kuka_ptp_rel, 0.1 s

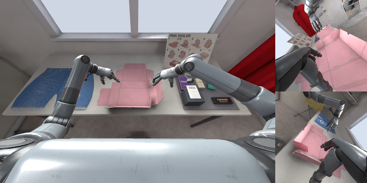R joints 28 69 -37 120 91 -59 -36, 486 -170 163, 0 0 -100, 19 98 0, 96, tips 17 -13 122, 29 106 123, 6 107 125, -18 107 121. L joints 19 30 -6 95 74 -88 -59, 546 200 117, 1 -15 -99, -17 97 -15, 70, tips 17 12 122, 29 -104 124, 6 -44 76, -13 -40 71. Torso joints 668. Base. Camera 119 0 667, 52 0 -85, 0 -100 0

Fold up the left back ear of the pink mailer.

L: GRIP(70.3)
L: SET_ring({ring_x 0.0, ring_y -0.7, ring_z -0.9})
